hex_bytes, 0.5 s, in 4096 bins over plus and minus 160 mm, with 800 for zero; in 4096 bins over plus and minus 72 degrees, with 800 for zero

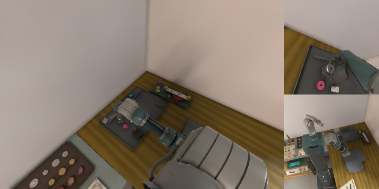R -126 633 394, 0 100 1, -54 -1 84, 27, tips 15 25 124, 23 68 126, 7 67 125, -10 40 59, -21 40 53. Base. Head -46 48. Camera 683, 0 75 67, 100 0 0

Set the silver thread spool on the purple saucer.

6D4857417800800800DE680281B7FB7FE7ED7FB7F47F97F87F38177ED7FC80B7EF800800800800800
